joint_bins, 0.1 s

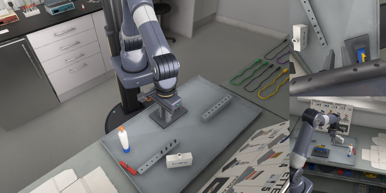R joints 7 40 73 0 67 -112, 564 -66 117, 0 0 -100, -97 -25 0, 20. Torso joints 429. Base. Camera 990 -292 669, -69 25 -68, 41 91 -8

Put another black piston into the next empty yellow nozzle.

132 140 112 128 132 124 45 128 128 128 128
